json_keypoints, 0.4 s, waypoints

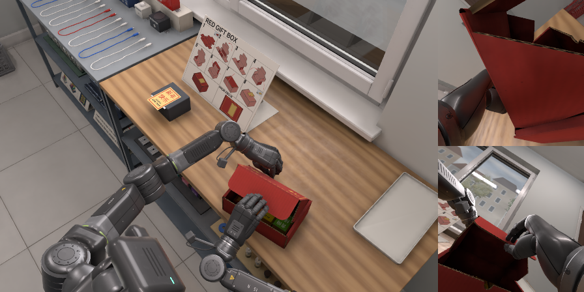R 492 9 180, 93 -1 -36, 36 -1 93, 7, tips 16 35 125, 21 56 124, 4 58 124, -13 56 121, -27 58 109. L 665 42 78, 19 -28 -94, -12 94 -31, 0, tips 12 -42 121, 24 -50 126, 3 -51 126, -12 -51 122, -28 -53 109. Base. Camera -8 -229 1115, 51 37 -78, 58 -81 -1
{"right": {"points": [380.3, 10.1, 222.6, 487.4, 9.4, 167.0, 497.0, 9.2, 192.0], "thumb": [15.6, 35.3, 124.6], "index": [21.1, 55.9, 124.2], "middle": [4.5, 58.2, 123.6], "ring": [-12.6, 55.8, 121.2], "little": [-26.9, 58.2, 109.2]}, "left": {"points": [641.8, 76.3, 191.1, 664.0, 51.8, 75.3, 666.4, 32.9, 81.4], "thumb": [12.4, -42.3, 120.9], "index": [23.6, -50.4, 125.7], "middle": [2.8, -51.0, 126.0], "ring": [-12.1, -51.2, 121.6], "little": [-27.8, -52.9, 109.1]}, "base": [0.0, 0.0, 0.000]}

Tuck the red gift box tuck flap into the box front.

{"right": {"points": [413.2, 8.9, 236.9, 499.8, 8.3, 153.2, 512.4, 8.2, 168.7], "thumb": [15.4, 42.5, 122.2], "index": [21.0, 55.3, 124.4], "middle": [4.3, 58.5, 125.0], "ring": [-12.6, 54.8, 121.2], "little": [-26.8, 58.2, 109.2]}, "left": {"points": [641.4, 75.5, 189.4, 663.3, 50.9, 73.6, 665.7, 32.1, 79.8], "thumb": [14.4, -67.6, 108.1], "index": [19.2, -36.0, 118.9], "middle": [3.5, -43.0, 121.7], "ring": [-12.1, -51.3, 121.6], "little": [-27.7, -53.5, 109.1]}, "base": [0.1, 0.0, 0.000]}
